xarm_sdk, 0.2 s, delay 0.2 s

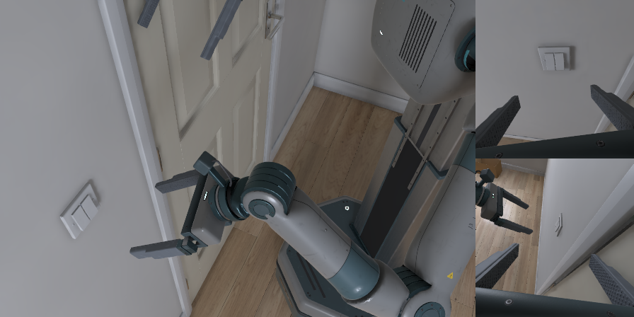R 589 -68 1442, 62 39 -68, 62 -77 12, 128. L 718 164 1238, 68 -42 -60, -53 -85 0, 128. Camera 715 615 1968, -21 -57 -79, -94 34 0
right.set_servo_cartesian([589.4, -67.8, 1441.6, 169.8, -46.2, 46.4])
right.set_gripper_position(850)
left.set_servo_cartesian([718.3, 164.5, 1238.2, -179.8, -53.4, -32.0])
left.set_gripper_position(849)

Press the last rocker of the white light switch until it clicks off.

finish()
